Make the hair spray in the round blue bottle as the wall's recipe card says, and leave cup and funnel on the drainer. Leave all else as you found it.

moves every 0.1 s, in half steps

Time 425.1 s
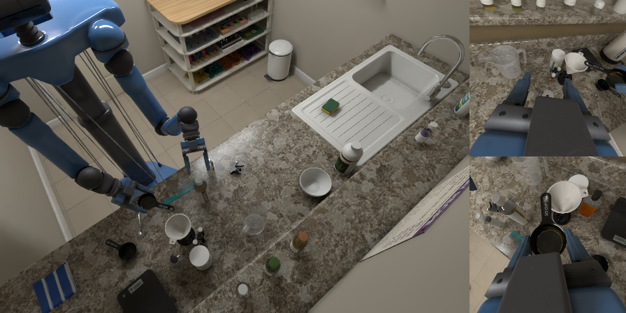C558 R409737345566575492484504401067e324751384 L456728374518550415402500479066e401756457

R570512422498466486500
R572514419496468485500
R573516417496468485500
R568516421495468486500
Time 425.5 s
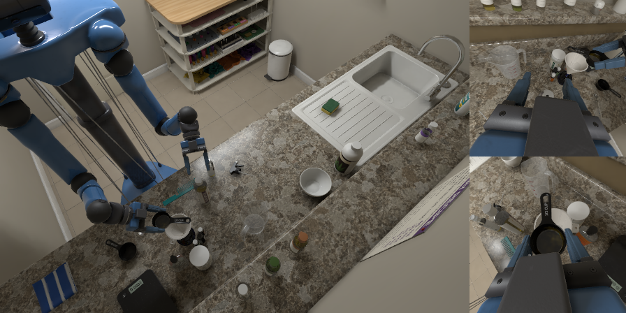C558 R425740327573567509510502401067e331742371 L456728374518550415402500479066e401756457

R555510436486474495500
R539504457476482502500
R521496478463490510500
R506492495454498516500
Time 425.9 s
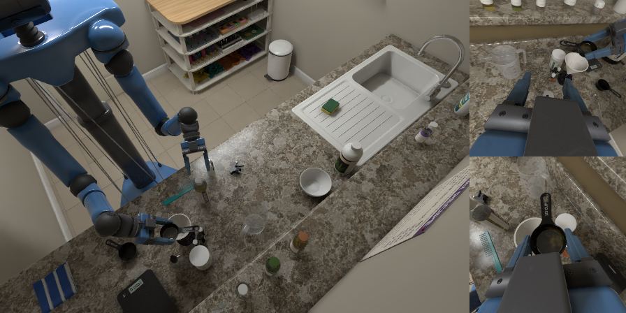C558 R432741318570572504523482404067e337733365 L456728374518550415402500479066e401756457

R500490503451502519500 L499498504
R499490504451502519500
R500492503451500519500
R502494504454500518500
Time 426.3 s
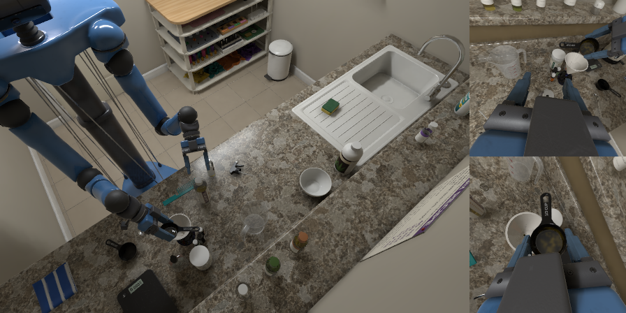C558 R432739319559577476528452417067e341734372 L456728375518550415402500479066e401756457

R502496504457500518500
R504496505457500518500
R502496507455502517500
R503496510455502517500
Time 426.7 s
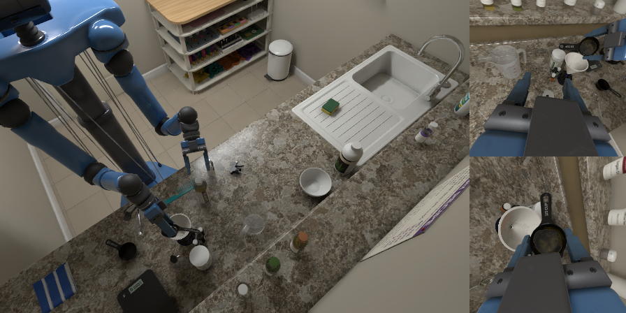C558 R433738320549572450535432436067e344737380 L456728374518550415402500479066e401756457

R502498511455500517500
R503498512455500517500
R506500512454500518500
R506500512453500517500
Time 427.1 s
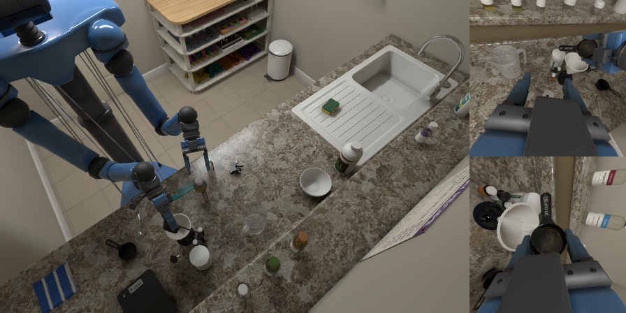C558 R434738323540557428546419462067e344740389 L456728374518550415402500479066e401756457

R505500514451500519500
R504498515450500520500
R504498518447500521500
R506496519449500519500
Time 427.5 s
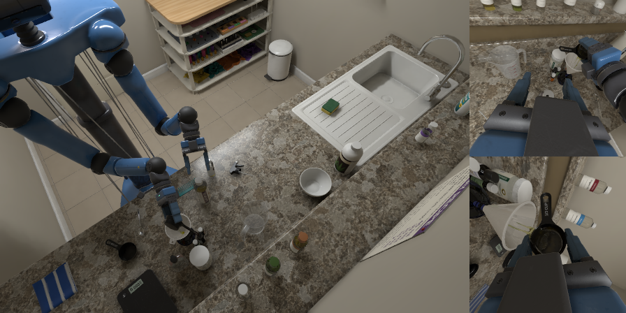C558 R435738326533530411558419494067e342744396 L456728374518550415402500479066e401756457

R507496515459500515500
R504496508471500509500
R501498506485500504500
R499500502
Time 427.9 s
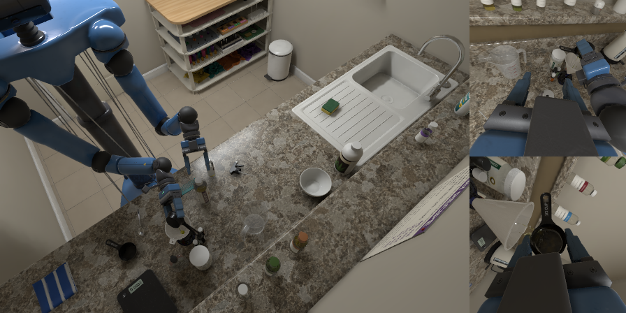C558 R436737328532516407563423509067e341745399 L456728374518550415402500479066e401756457

hold
hold
hold
hold
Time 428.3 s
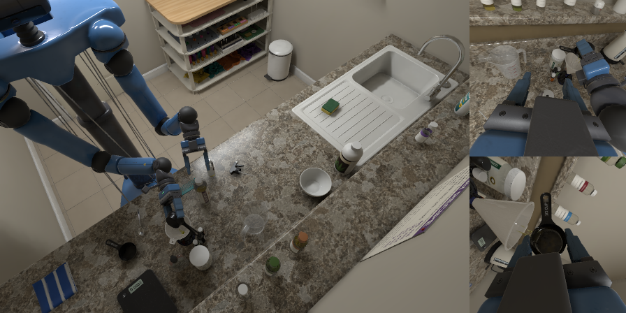C558 R436737328532516407563423509067e341745399 L456728374518550415402500479066e401756457

hold
hold
hold
hold
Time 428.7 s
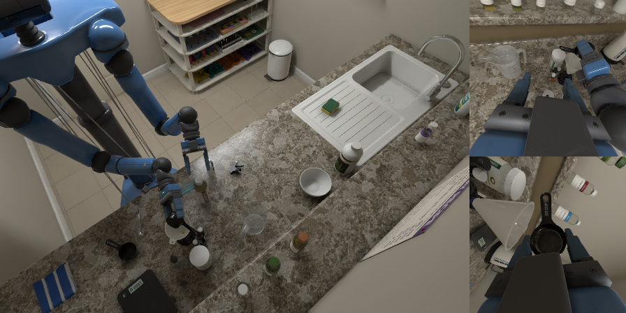C558 R436737328532516407563423509067e341745399 L456728374518550415402500479066e401756457

hold
hold
hold
hold
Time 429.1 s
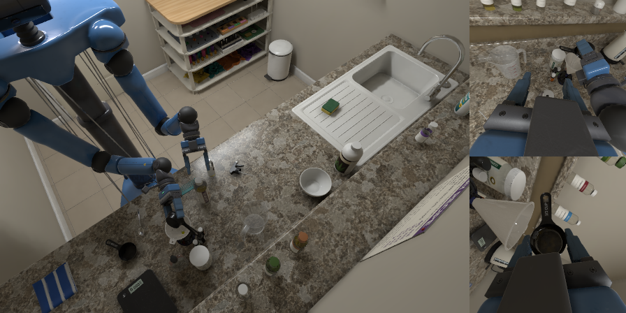C558 R436737328532516407563423509067e341745399 L456728374518550415402500479066e401756457

hold
hold
hold
hold
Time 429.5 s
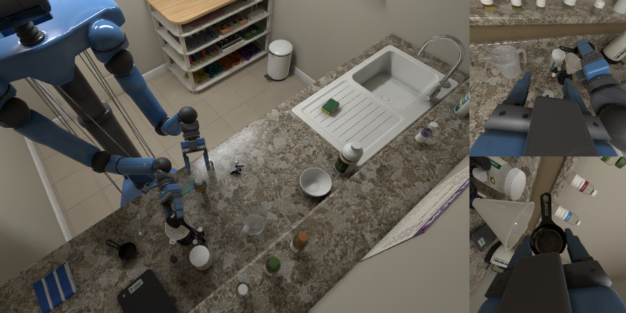C558 R436737328532516407563423509067e341745399 L456728374518550415402500479066e401756457

hold
hold
hold
hold
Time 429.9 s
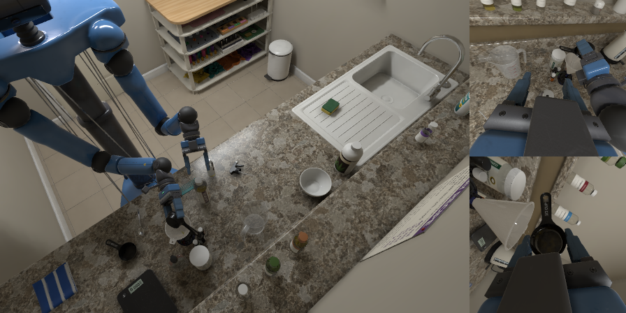C558 R436737328532516407563423509067e341745399 L456728374518550415402500479066e401756457

hold
hold
hold
hold
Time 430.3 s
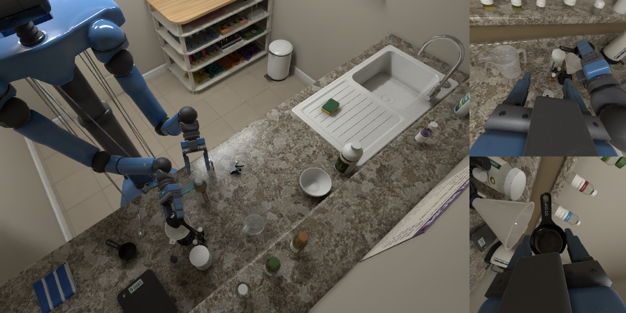C558 R436737328532516407563423509067e341745399 L456728374518550415402500479066e401756457

hold
hold
hold
hold
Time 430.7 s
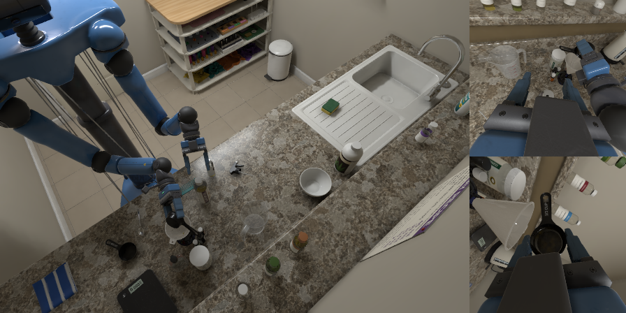C558 R436737328532516407563423509067e341745399 L456728374518550415402500479066e401756457

hold
hold
hold
hold
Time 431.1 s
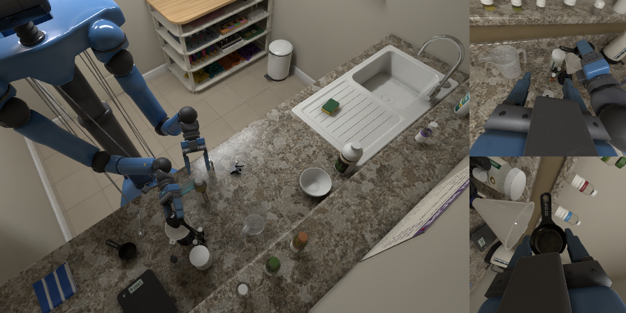C558 R436737328532516407563423509067e341745399 L456728374518550415402500479066e401756457

hold
hold
hold
hold
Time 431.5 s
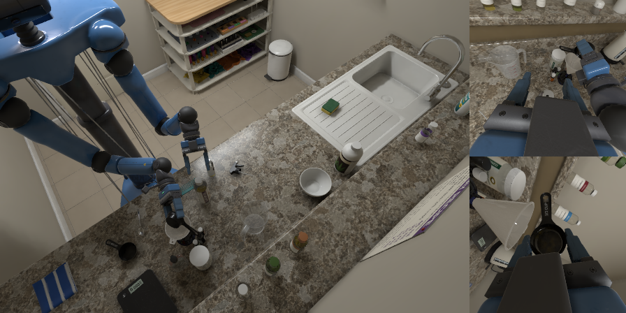C558 R436737328532516407563423509067e341745399 L456728374518550415402500479066e401756457

hold
hold
hold
hold
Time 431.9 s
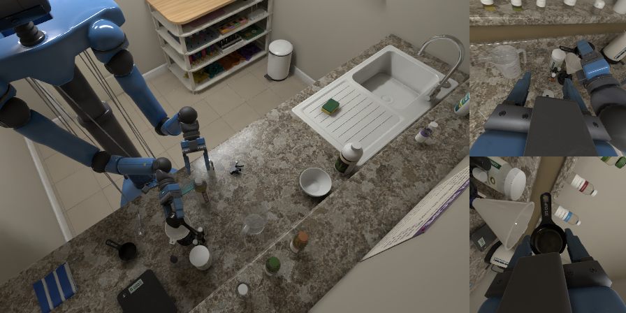C558 R436737328532516407563423509067e341745399 L456728374518550415402500479066e401756457

hold
hold
hold
hold
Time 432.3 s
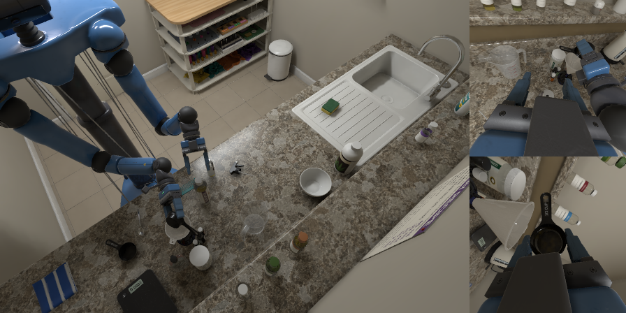C558 R436737328532516407563423509067e341745399 L456728374518550415402500479066e401756457

hold
hold
hold
hold
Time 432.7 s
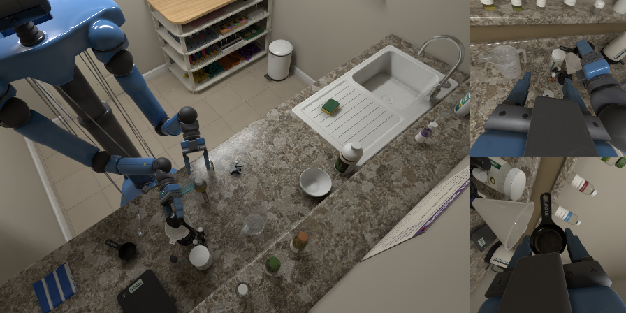C558 R436737328532516407563423509067e341745399 L456728374518550415402500479066e401756457

hold
hold
hold
hold
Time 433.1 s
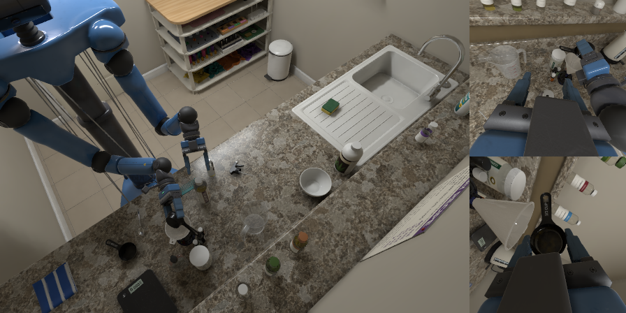C558 R436737328532516407563423509067e341745399 L456728374518550415402500479066e401756457

hold
hold
hold
hold
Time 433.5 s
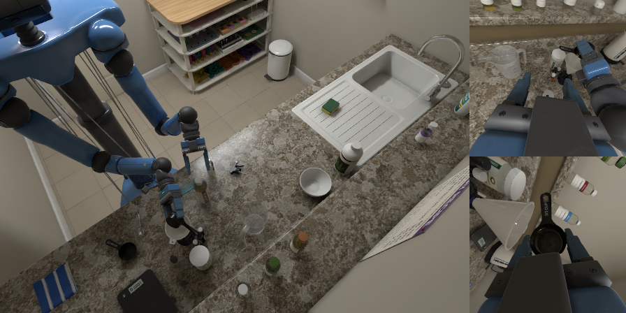C558 R436737328532516407563423509067e341745399 L456728374518550415402500479066e401756457

hold
hold
hold
hold
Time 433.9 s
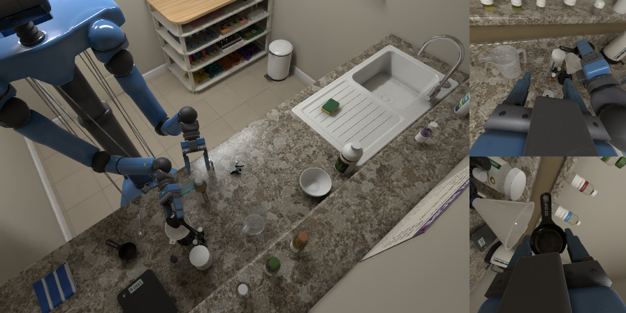C558 R436737328532516407563423509067e341745399 L456728374518550415402500479066e401756457

hold
hold
hold
hold
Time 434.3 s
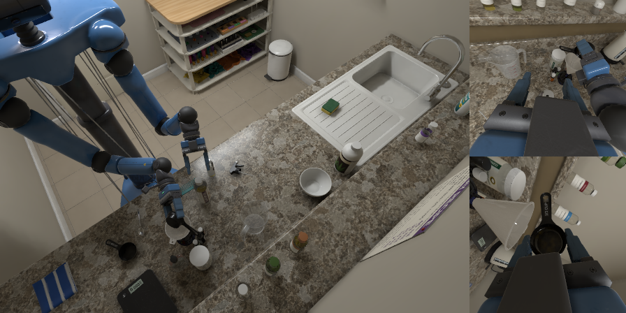C558 R436737328532516407563423509067e341745399 L456728374518550415402500479066e401756457

hold
hold
hold
hold
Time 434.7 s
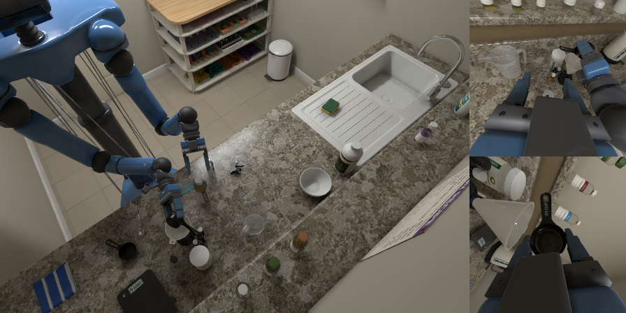C558 R436737328532516407563423509067e341745399 L456728374518550415402500479066e401756457

hold
hold
hold
hold
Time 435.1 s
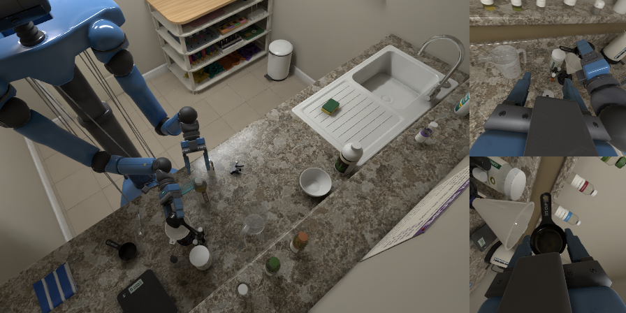C558 R436737328532516407563423509067e341745399 L456728374518550415402500479066e401756457

hold
hold
hold
hold
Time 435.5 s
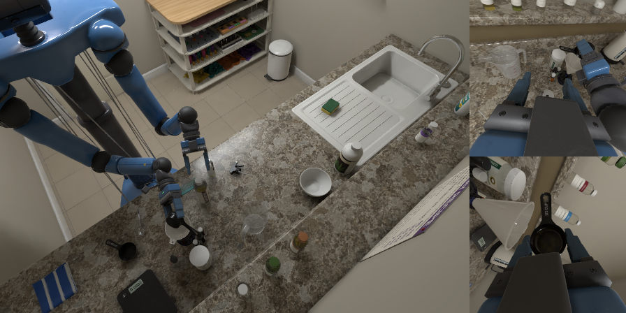C558 R436737328532516407563423509067e341745399 L456728374518550415402500479066e401756457

hold
R498500496512500497500
R496500492526500492500
R493500485541500485500
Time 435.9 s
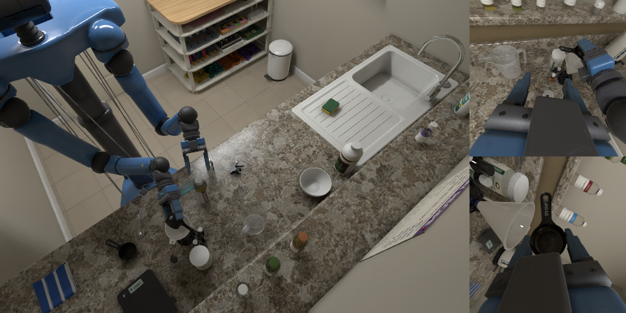C558 R435738327533527409560420498067e341745398 L456728374518550415402500479066e401756457

R493504482555500479500
R491502481562500476500
R493500482562500476500
R495498484562500476500
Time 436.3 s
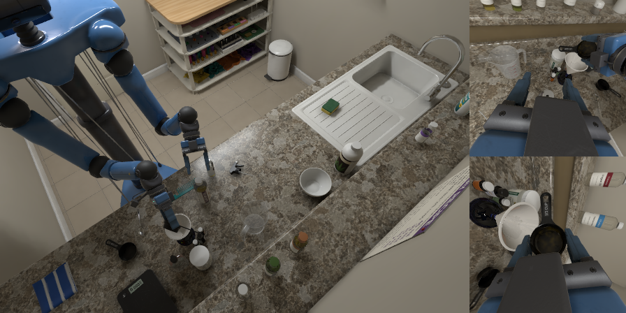C558 R434738323540558429545420460067e343741391 L456728374518550415402500479066e401756457

R493498485563500475500
R494500488563500475500
R496502489565500476500
R496504492565500476500
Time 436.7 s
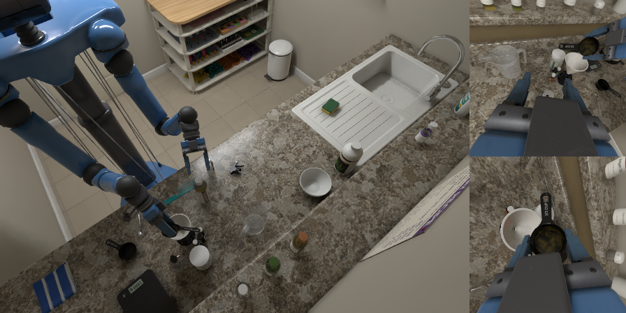C558 R433738320553576463531441425067e343736379 L456728374518550415402500479066e401756457

R498506493563500475500
R498510496563500475500
R498510499563500475500
R499512502563498475500
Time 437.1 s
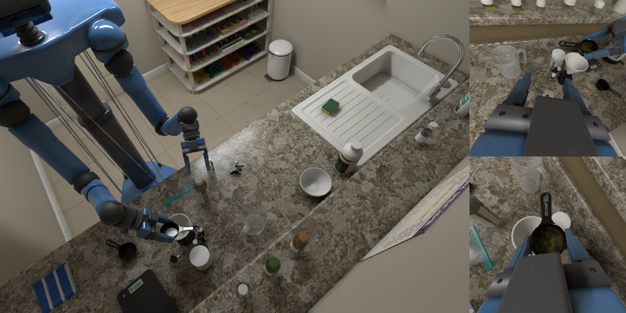C558 R432740319568574499523478405067e339733368 L456728374518550415402500479066e401756457

R494510505559498477500
R470498530541496485500
R445488561519492494500
R430482578507490498500
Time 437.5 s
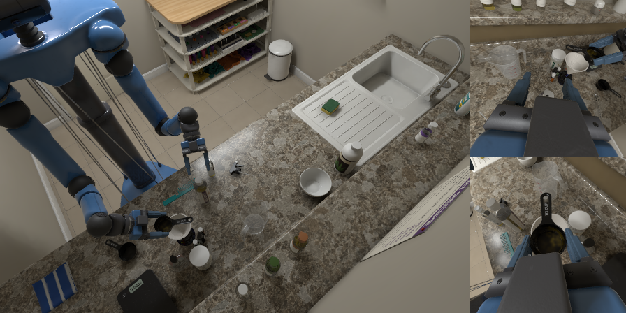C558 R424739328574565520526500403067e332737366 L456728374518550415402500479066e401756457

R427482583501488498500
R431494576500488500500
R439510567499488502500
R449530552499488502500
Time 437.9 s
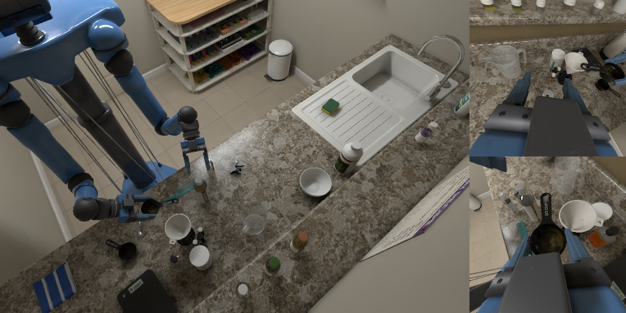C558 R409739343572564526534500406067e323747374 L456728375518550415402500479066e401756457

R460550540502488501500
R470574527502490501500
R475590517500490500500
R480600510500490500500
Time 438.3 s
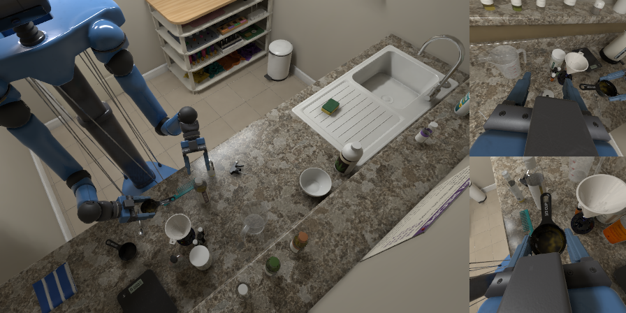C558 R403756349570564532541500409067e315754382 L456728374518550415402500479066e401756457

R485608507500492500500
R488612503500492500500
R487610501500492500500
R489602502500494500500
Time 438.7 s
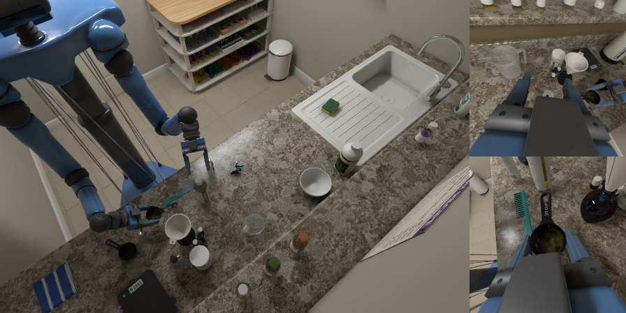C558 R400780349568564536547501412067e309757387 L456728374518550415402500479066e401756457

R492588501499496502500
R496566502
R499544502
R499526502
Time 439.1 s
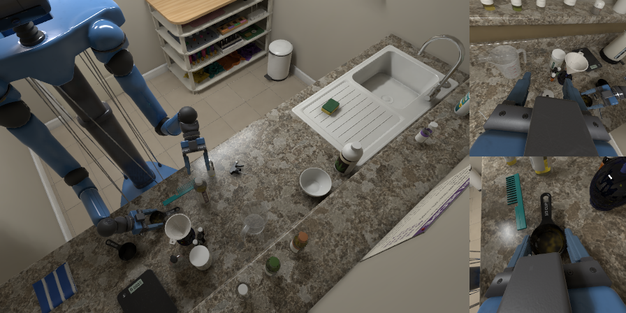C558 R400794350567565537548501412067e308758388 L456728374518550415402500479066e401756457

R500512500
R500504500500500500500
hold
hold
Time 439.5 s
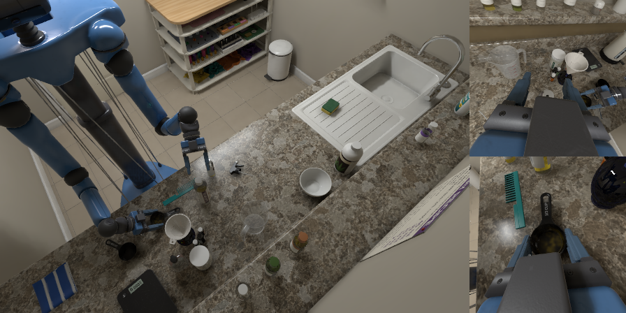C558 R400795350567565537548500412067e308758388 L456728374518550415402500479066e401756457

hold
hold
hold
hold
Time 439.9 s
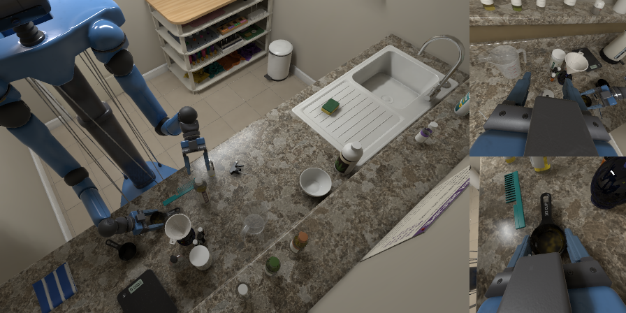C558 R400795350567565537548500412067e308758388 L456728374518550415402500479066e401756457

R500500500500500500521
hold
hold
hold
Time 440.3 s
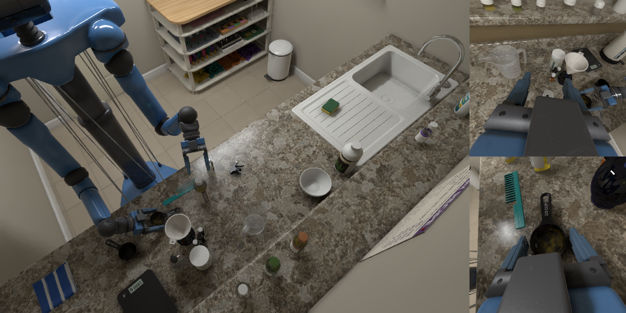C558 R400795350567565537548500412088e308758388 L456728374518550415402500479066e401756457

hold
hold
hold
hold
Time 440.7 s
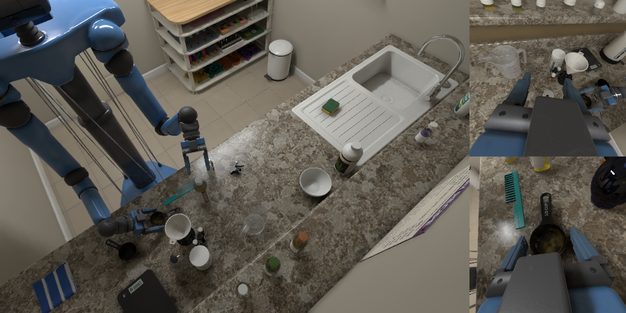C558 R400795350567565537548500412088e308758388 L456728374518550415402500479066e401756457

hold
R491488496 L508496493500494500500
R480476490 L513490485501486498500
R466460482 L523482475501474498500
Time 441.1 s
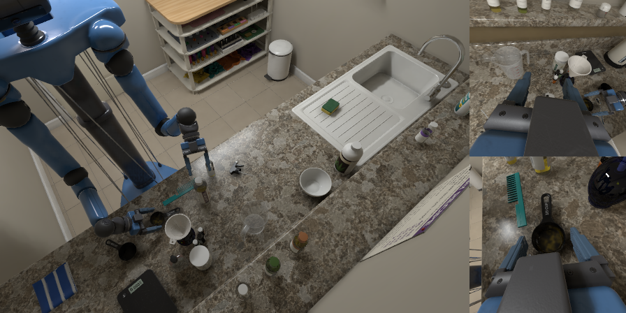C558 R397791348567565537548500412088e307758388 L458726372525550417404500471066e401756455

R456446475501504498500 L531478468500468500500
R459444472501516496500 L526480472500472500500
R467450471500530493500 L517486483500480500500
R474452468500542490500 L509492494500490500500
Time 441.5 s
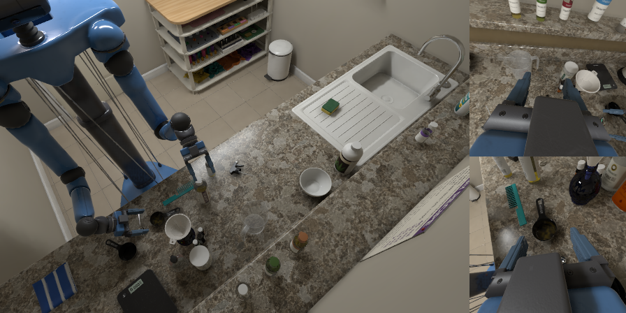C558 R388780341575562525533499406088e302759391 L463723367540550423411500454066e402754449

R475452469501548488500
R477452468501550488500
R475454467501550488500 L499500502
R475454467501550488500
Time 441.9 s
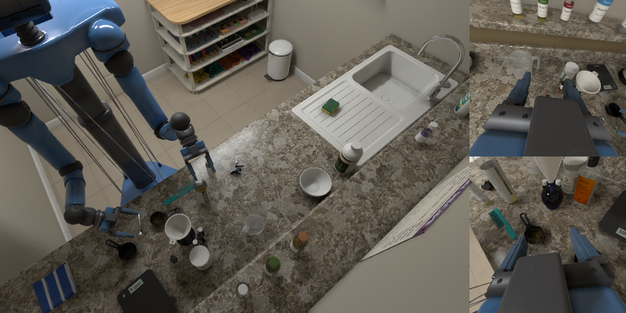C558 R383769334583555495495499400088e295762400 L463723367540550423411500454066e402753449

R475456467501548488500
R482466474500538490500
R487478483499526494500
R493490492500512497500
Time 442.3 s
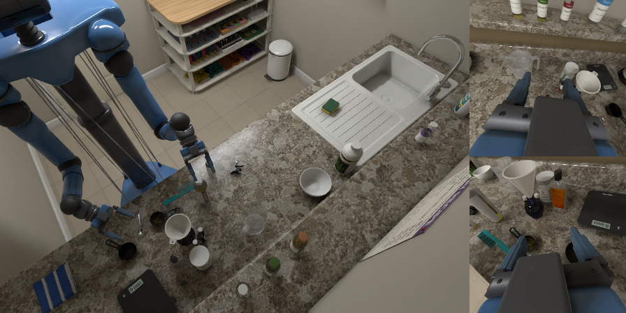C558 R379763329583550474470500405088e291763407 L463723367540550423411500454066e402754449

hold
hold
R500502500
R500510500e500510500 L500510500e500510500
